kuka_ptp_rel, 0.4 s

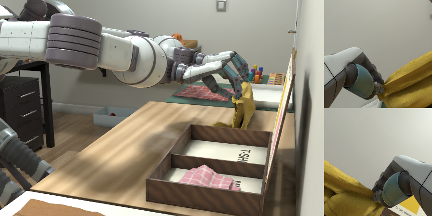R joints 131 27 -109 112 3 -83 106, 855 40 139, 73 0 -69, 69 0 73, 0, tips 21 48 153, 30 64 155, 6 62 153. L joints 98 68 -71 118 -6 -49 87, 850 314 134, 74 1 -68, -68 -1 -74, 0, tips 21 -47 154, 30 -65 155, 6 -61 153. Torso joints 281. Base. Camera 998 -1203 438, -29 92 -27, 95 30 0

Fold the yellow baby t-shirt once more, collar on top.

R: PTP_REL {A1 -0.35, A2 -0.15, A3 -0.24, A4 -0.38, A5 -0.71, A6 0.03, A7 0.29}
L: PTP_REL {A1 -0.49, A2 -0.25, A3 0.02, A4 -0.35, A5 -1.28, A6 0.19, A7 0.68}
SET_torso({t1 2.1})
